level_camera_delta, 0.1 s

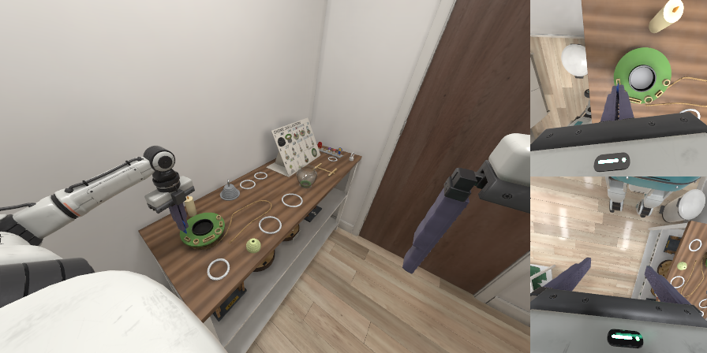R 244 214 92, 0 100 0, -77 0 64, 128. L -287 472 432, 0 100 0, 52 0 86, 3. Base. Head 40 32. Camera 590, 0 53 85, 100 0 0

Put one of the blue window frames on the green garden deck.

L500523500500500500497 E500500
